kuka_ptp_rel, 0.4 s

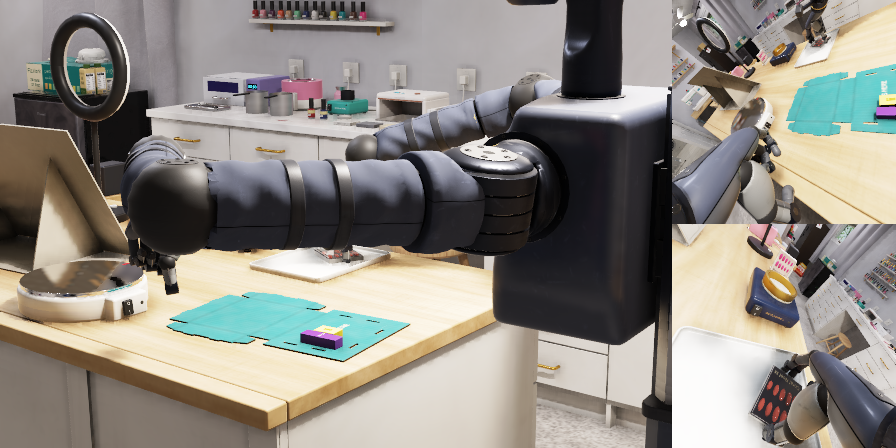R joints 96 40 -117 69 65 -55 74, 705 -354 19, 0 0 -100, 86 -51 0, 76, tips 15 2 125, 24 93 126, 6 93 125, -10 40 61, -20 40 55. L joints 98 60 -98 105 91 -51 4, 556 220 107, 0 0 -100, -76 66 0, 27, tips 16 -18 106, 16 -76 107, 6 -44 74, -10 -40 66, -22 -39 60. Torso joints 671. Base. Camera -500 1237 538, 59 -78 -23, -80 -60 -2

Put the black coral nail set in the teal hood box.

R: PTP_REL {A1 3.65, A2 1.70, A3 0.90, A4 3.38, A5 1.40, A6 -2.60, A7 -2.65}
R: GRIP(60.6)
R: SET_thumb({thumb_x 0.1, thumb_y 1.1, thumb_z 0.0})
R: SET_ring({ring_x 0.1, ring_y -0.1, ring_z -2.7})
R: SET_little({little_x -0.5, little_y -0.4, little_z -1.1})
L: PTP_REL {A1 0.01, A2 0.21, A3 -0.02, A4 0.29, A5 -0.13, A6 0.07, A7 0.11}
L: GRIP(27.0)
